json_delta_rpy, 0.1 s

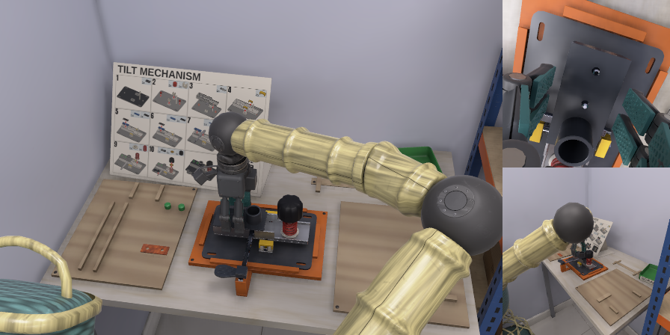R 669 -149 72, -1 0 -100, 100 -7 -1, 73. Camera -174 -304 967, 74 10 -66, 10 -99 -4

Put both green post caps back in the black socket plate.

{"arm": {"position": {"x": 6.1, "y": 13.3, "z": 6.1}}}
